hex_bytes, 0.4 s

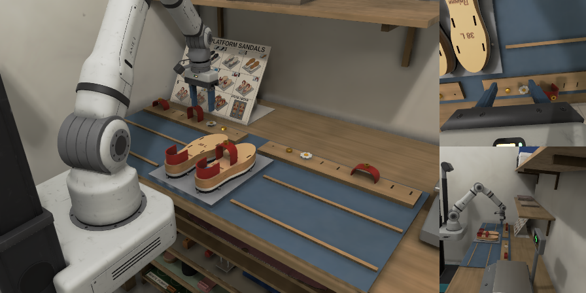R -74 496 1212, 0 100 0, -75 0 66, 67. Base. Camera 1390, -2 48 88, 100 3 0

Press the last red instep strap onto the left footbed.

5A3BBD8AD7FB7F97E563F800800800
